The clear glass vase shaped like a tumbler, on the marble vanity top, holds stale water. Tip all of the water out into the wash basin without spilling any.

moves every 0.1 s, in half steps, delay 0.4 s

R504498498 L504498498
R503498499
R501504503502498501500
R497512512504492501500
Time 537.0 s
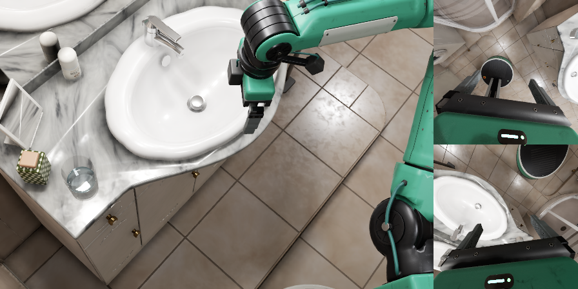C565 R536698361501600500507500400110e626647385 L506684247499600500493500600110e537644160

R494522520508488503500
R490534529511484502500e489526517
R489542536515478503500e486534522
R485548541518472502500e485538523 L501498498
R481556543519468503500e483544525
R477566545522462503500e482550527
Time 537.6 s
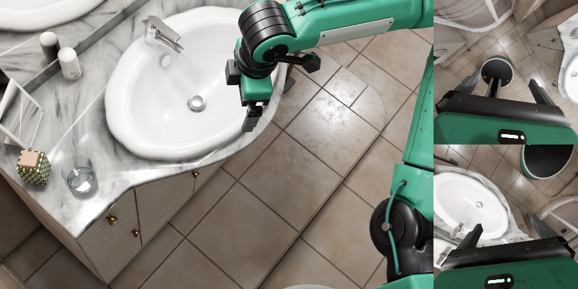C565 R535702364500600504514504401110e625650387 L507684247499600500493500600110e537644160

R473568544526456500500e475556527
R468572541527452499500e470562528
R462572535530448498500e466566526
R457572525534442499500e461568522
R451572513535438497500e460574521
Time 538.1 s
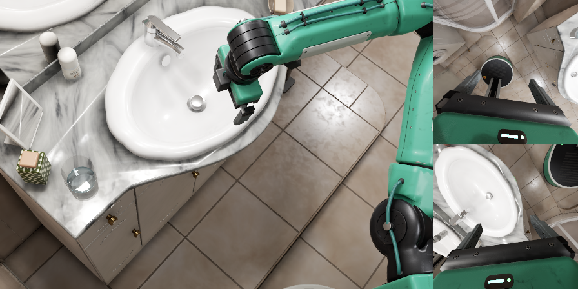C565 R529718377494598521543521412110e621663394 L506684247499600500493500600110e537644160

R444566501538436497500e456576519
R441562487540434498500e457576515
R437554473543432497500e450574510
R434546459544430498500e450576507
R434536447545432501500e451570501
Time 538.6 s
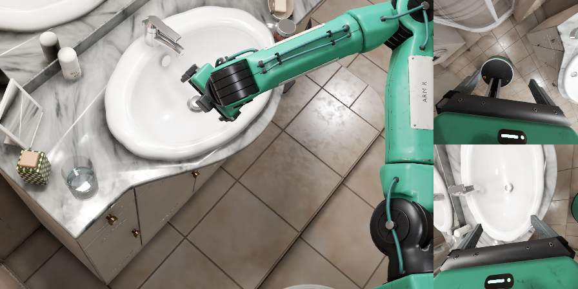C565 R517739384480589542580540456110e611681400 L506684247499600500493500600110e537644160

R440526439547436502500
R446516433546440504500
R451508429546444506500
R459502428545450508500e461546491
R465496426542456509500e462534492
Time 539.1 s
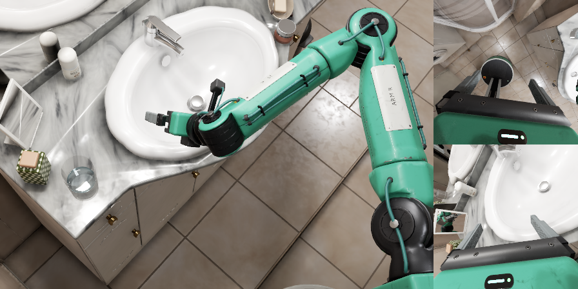C565 R499752374450570552587541529110e599700401 L506684247499600500493500600110e537644160

R471492428537460510500e468530491
R478492428534462510500
R484490434531468508500
R490488443526474508500
R494488451522478510500
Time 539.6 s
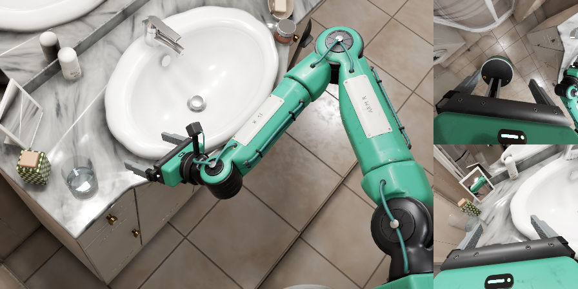C565 R486754353421543543555520581110e589711398 L506684247499600500493500600110e537644160

R496492459516484508500
R499494473511490505500
R501494484506494502500
R502496494502498501500
hold
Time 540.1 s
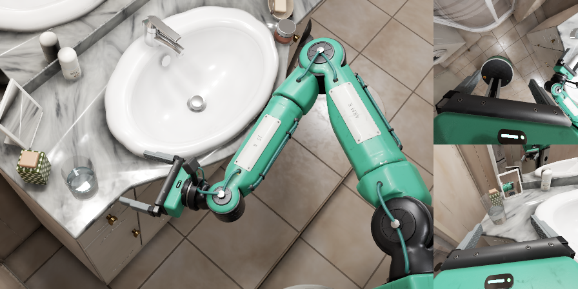C565 R482752339409528531533502594110e584717396 L506684247499600500493500600110e537644160

hold
hold
hold
R502496497
R505494496
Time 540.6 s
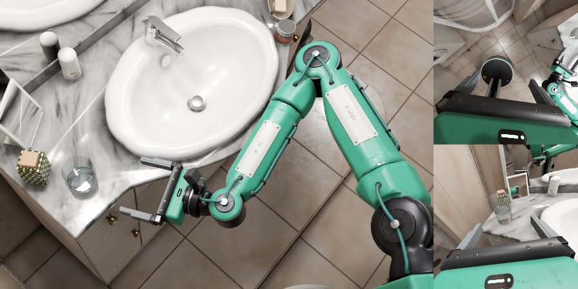C565 R482751337408526530531500595110e584718396 L506684247499600500493500600110e537644160

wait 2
R501498498500500500482
R497498498
R488500497
R469504496
R448508499e467518485
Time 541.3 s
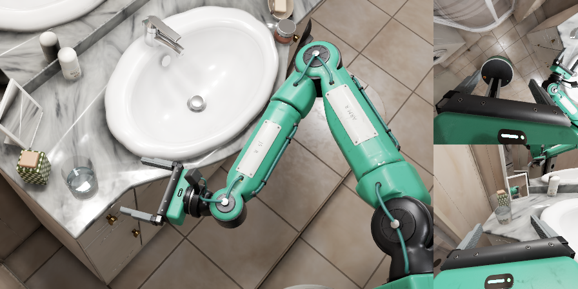C565 R482751337408526530531500595104e584718396 L506684247499600500493500600110e537644160

R428514508
R418518515
R416520521
R419520525
R430518523
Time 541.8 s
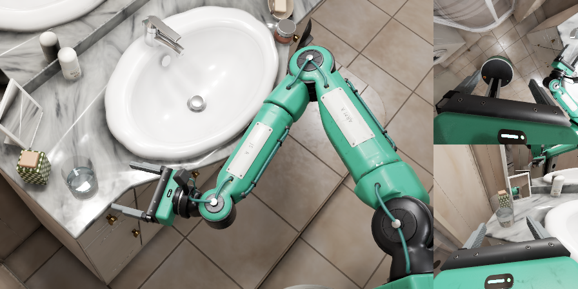C565 R473753337408526530531500595092e577722393 L506684247499600500493500600110e537644160

R446512517
R467506510
R485502505
hold
hold
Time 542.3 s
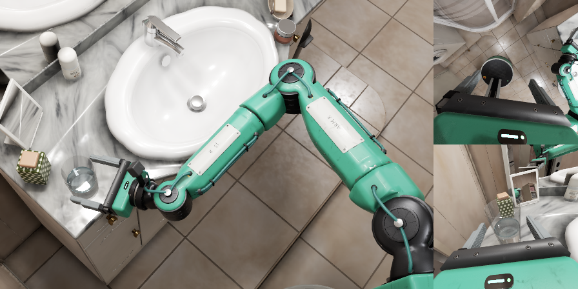C565 R451759343408526530531500595092e569728388 L506684247499600500493500600110e537644160

hold
R501498498500500500460
R501498498500500500460
R501496498502500501460
R504496498502500501460
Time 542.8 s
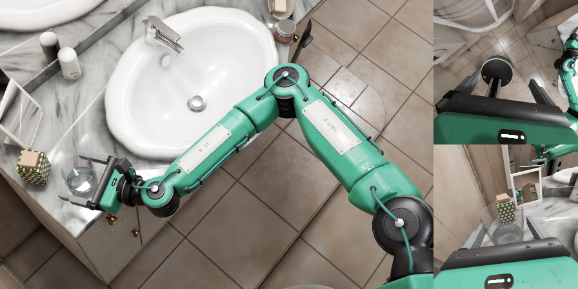C565 R448760344408526530531500595092e568728387 L506684247499600500493500600110e537644160

R504496498500500500490
R503496499500500500490
R501496498500500500490
hold
hold
